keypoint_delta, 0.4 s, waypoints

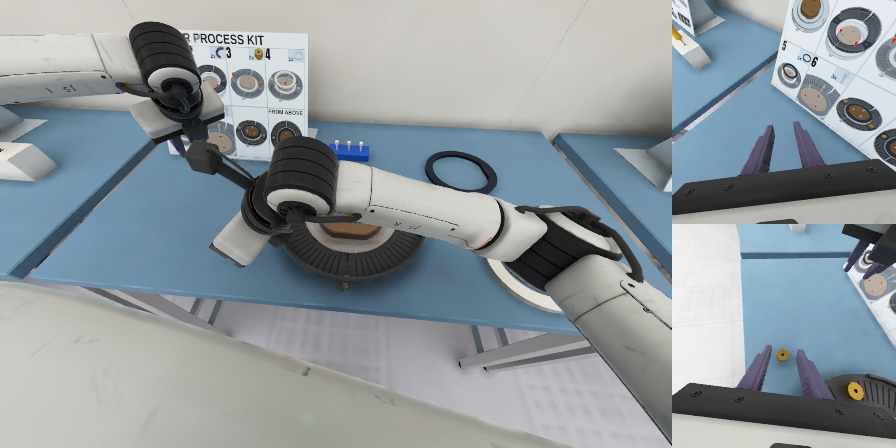R -184 339 225, -59 77 25, 39 0 92, 46. L -329 298 452, -45 77 46, 71 0 71, 36. Camera 412, 0 79 61, 100 0 0

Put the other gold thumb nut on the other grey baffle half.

R485544506500499500500499499 L500500500
